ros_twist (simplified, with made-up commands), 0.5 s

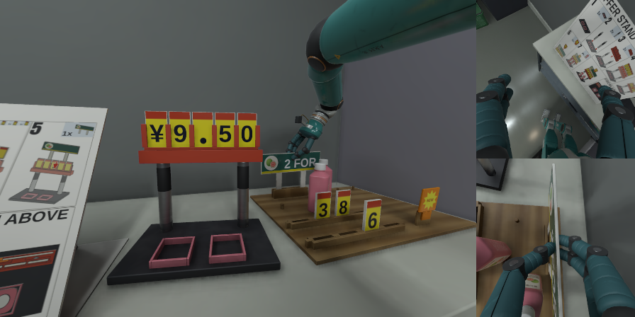R 444 -647 171, 42 33 -84, 84 -49 23, 0, tips 0 -8 145, 12 9 147, -12 7 146. L 390 323 375, 50 1 -86, 30 -94 17, 126, tips 0 75 145, 12 -74 147, -12 -74 147. Base. Head -46 6. Camera 172 -66 225, 69 -71 -11, -72 -70 0

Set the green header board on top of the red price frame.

right_twist: {linear: {x: 0.014, y: 0.084, z: 0.153}, angular: {x: -0.01, y: 0.01, z: -0.03}}
right_gripper: {position: 0.000}
right_thumb: {thumb_x: 0.000, thumb_y: 0.000, thumb_z: 0.000}
right_index: {index_x: 0.000, index_y: 0.000, index_z: 0.000}
right_middle: {middle_x: 0.000, middle_y: 0.000, middle_z: 0.000}
left_twist: {linear: {x: 0.000, y: 0.000, z: 0.000}, angular: {x: 0.00, y: 0.00, z: 0.00}}
left_gripper: {position: 0.126}
left_thumb: {thumb_x: 0.000, thumb_y: 0.000, thumb_z: 0.000}
left_index: {index_x: 0.000, index_y: 0.000, index_z: 0.000}
left_middle: {middle_x: 0.000, middle_y: 0.000, middle_z: 0.000}
cmd_vel: {linear: {x: 0.000, y: 0.000}, angular: {z: 0.000}}
head: {pan: 0.00, tilt: 0.00}
